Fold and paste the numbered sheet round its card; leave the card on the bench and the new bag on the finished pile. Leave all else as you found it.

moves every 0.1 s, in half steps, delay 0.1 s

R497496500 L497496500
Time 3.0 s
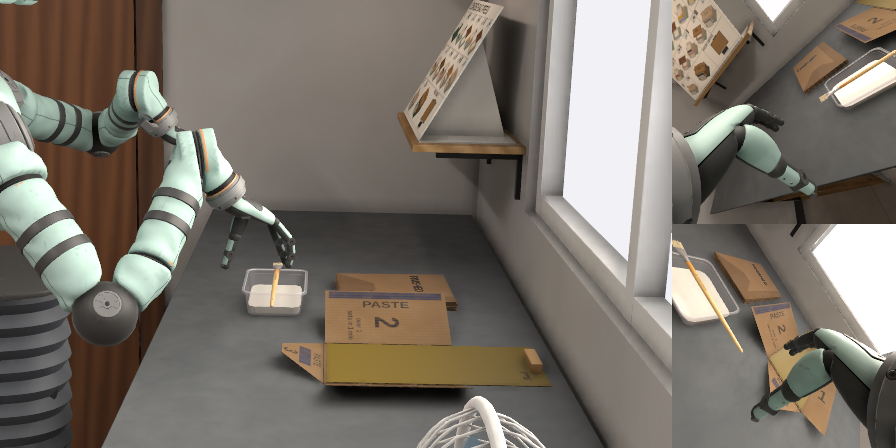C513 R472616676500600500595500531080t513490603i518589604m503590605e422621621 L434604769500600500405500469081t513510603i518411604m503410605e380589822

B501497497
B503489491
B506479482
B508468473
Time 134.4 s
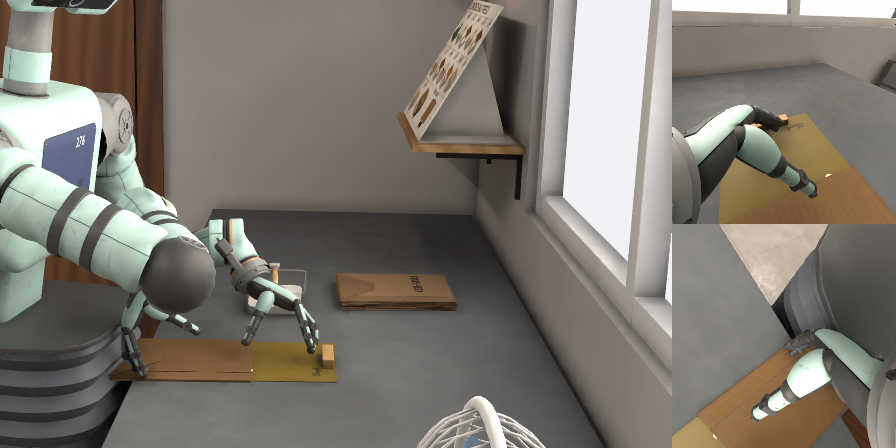C513 R442641638560579511422561486080t513489603i518589604m504588605e454592571 L482643657497572430400494498081t513510603i518411604m503410605e416632743

Rm500505500 L535502499500496500500
L547498499500494500500
L557498498500494500500m499497500
Rm500506499 L565500498500494500500m499497500
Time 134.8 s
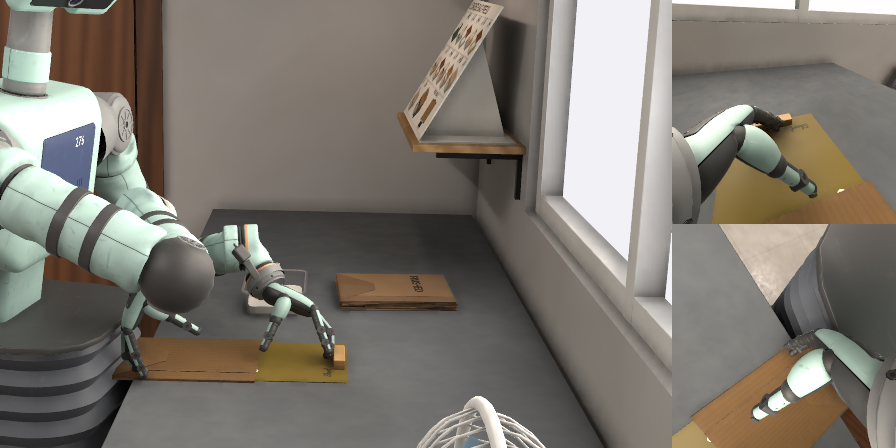C513 R442641638560579511422561486080t513489603i518589604m503588606e454592571 L490645657499572430400493494081t513510603i518411604m504412605e421632741

L571500498500494500500m498496499
Rm500507499 L571498498499492501500
L572498499497492500500
Rm500508498 L572500499497492500500m497493499
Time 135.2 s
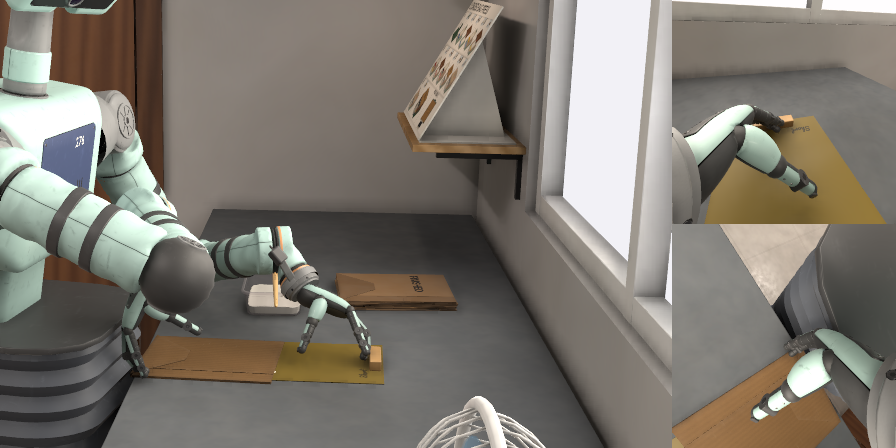C513 R442641638560579511422562486080t513489603i518589604m503588606e454592571 L505645656502571430401493490081t513511603i518411604m505414606e431631737

Rm500503499 L572498499500492500500
Rm500499500 L571496498499492499500
Rm500497501 L571496498499492499500m501502500
L568496498499492499500
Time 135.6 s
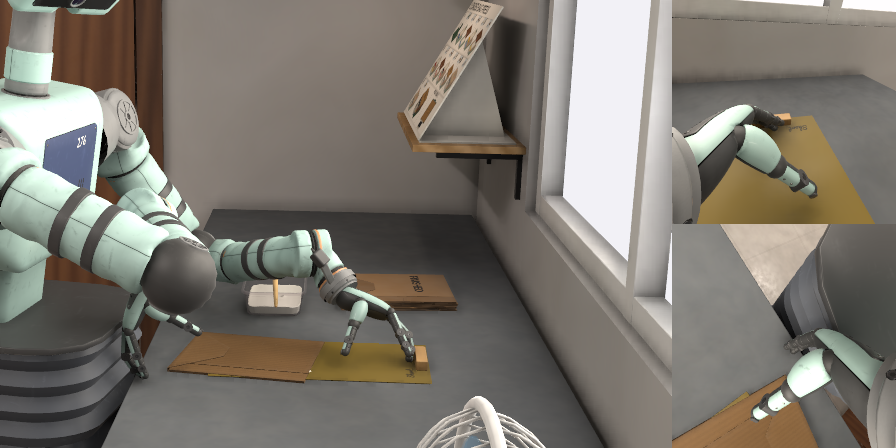C513 R442641638560579511422561486080t513489603i518589604m503593605e454592571 L522645656506570429401493484081t513511603i518411604m502407605e440628731

Rm500498500 L568496498499492499500
L561496499500492500500m501501500
Rm500499500 L550496499500494500500
L528496497
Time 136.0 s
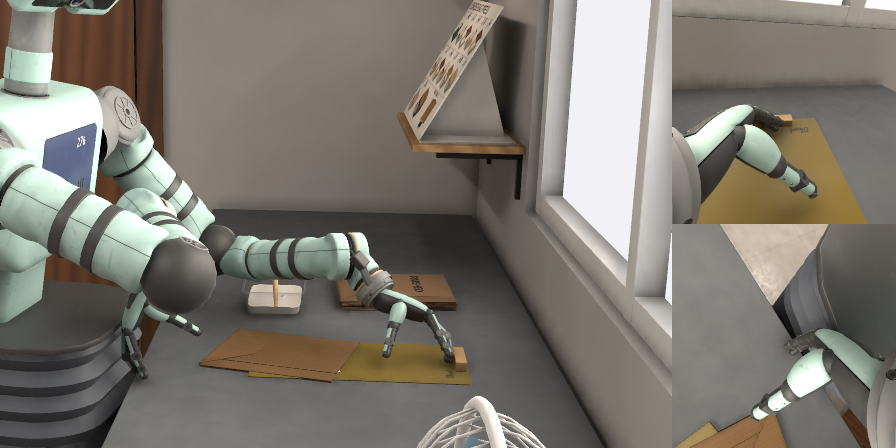C513 R442641638561579511423562486080t513489603i518589604m503590605e454592571 L537645656510569429402492479081t513511603i518411604m503410605e450624725

L508496500
hold
hold
hold
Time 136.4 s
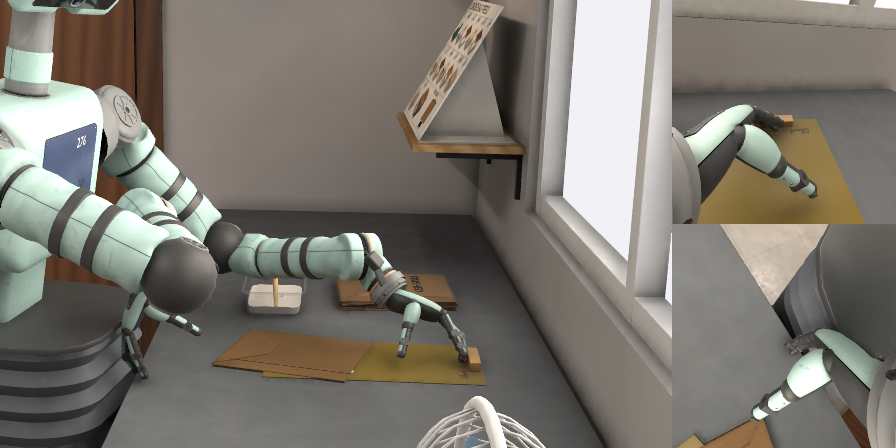C513 R442641638561579511423562486080t513489603i518589604m503590605e454592571 L541645656511569429403493478081t513511603i518411604m504410605e452623724

hold
R524478496500504500500 L494496503504504496500
R551460495500506500500 L491494508509508492500
R576468501503504500500e500484480 L490492513513512490500
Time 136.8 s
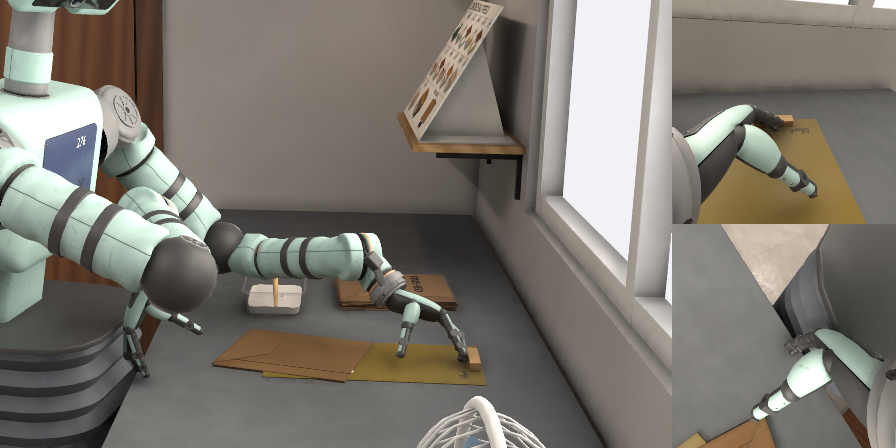C513 R444639637561579511422562486080t513489603i518589604m503590605e455590570 L541645656511570430402494479081t513511603i518411604m504410605e452623724

R592484505504500499500e493506482 L490490513513516490500
R599494506504496499500e493514490 L489490514514516489500e507484530
R600498508506494497500 L489492514514516489500
R600498508506494497500 L489492514514516489500
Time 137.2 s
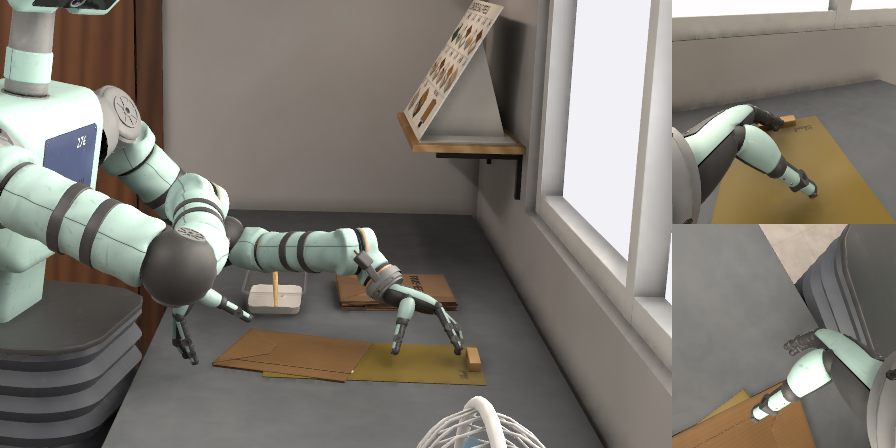C513 R463635638560579512422561488080t513489603i518589604m503590605e454589567 L539644659510576436401504489081t513511603i518411604m504410605e452621730

R602498506506494497500 L489490514513516487500
R602498506506494497500 L489490514513516487500
R600498508506494497500 L489492514514516489500
R600498508506494497500e504510541 L489492514514516489500
